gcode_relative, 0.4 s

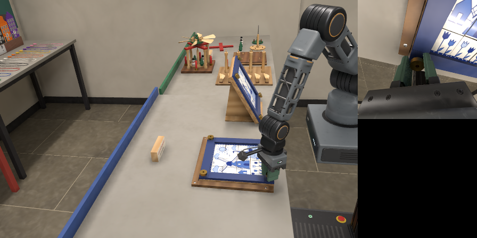R 338 264 51, 1 0 -100, 49 -87 0, 25. Base. Camera 406 1129 775, 23 -84 -50, -97 -21 -9

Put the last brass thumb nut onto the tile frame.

G91 G1 X-0.1 Y0.2 Z-4.7 A0.0 B0.0 C-15.4 S0.1
